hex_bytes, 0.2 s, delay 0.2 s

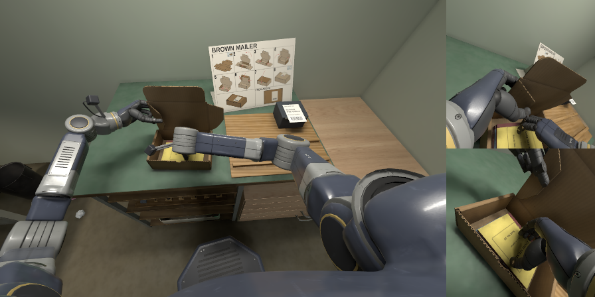R -158 553 387, -3 100 4, -33 -5 94, 58, tips 15 10 124, 21 83 125, 4 83 125, -12 84 121, -28 86 109. L -236 430 468, 94 34 7, 8 0 -100, 34, tips 14 -13 124, 24 -61 126, 6 -63 126, -10 -40 66, -22 -39 60. Base. Head -14 54. Camera 1418, 0 81 58, 100 0 0

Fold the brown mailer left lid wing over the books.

80080080080080080067C800800800800800800800800800800800800800800800804801805800800800FFF8067867DA7E98657DA7FA8627DC8018017E58048067EC800800800800800
